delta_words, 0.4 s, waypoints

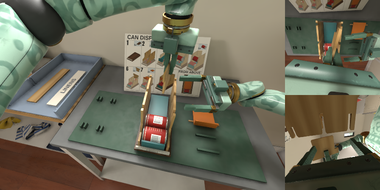R 143 292 292, -100 0 4, -4 13 -99, 110. L 84 230 331, 2 100 2, 92 -1 -38, 5. Base. Camera 507, 0 73 69, 100 0 0

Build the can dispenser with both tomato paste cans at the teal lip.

R right 22 down 23 near 9 tipaway 20 ccw 21 tipright 4 L right 18 up 19 away 59 tipaway 3 cw 30 tipright 1 close 5 B500500500
